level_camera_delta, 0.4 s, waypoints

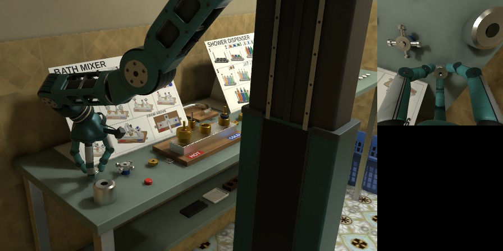R -249 493 888, 0 100 0, -78 0 -63, 27, tips 0 -21 152, 19 11 152, -19 11 152. Base. Camera 526, 0 38 92, 100 -1 0

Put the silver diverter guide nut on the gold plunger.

R510472530500457500486t500509496i489493495m511493495 B500500500
